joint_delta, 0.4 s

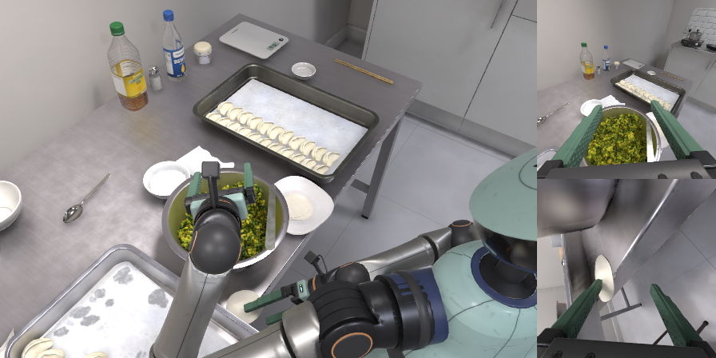R joints 49 -12 -97 90 -154 41 119, 225 320 725, 7 83 -55, -4 -55 -83, 80. L joints -16 63 82 140 -87 87 31, 330 376 1088, 92 -14 -37, -8 -98 17, 80. Torso joints 208. Camera -215 414 1687, 65 -15 -75, -19 -98 3

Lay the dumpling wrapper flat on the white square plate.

R503502509512504508498497 L500500500500500500500500
